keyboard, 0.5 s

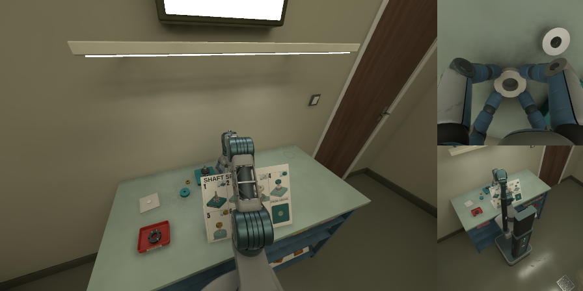R 52 706 720, 0 100 0, -99 0 11, 44, tips 0 -31 157, 31 0 157, 0 32 157, -32 0 157. Base. Camera 727, 0 56 83, 100 0 0

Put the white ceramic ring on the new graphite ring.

> a17 r79 s3 x15
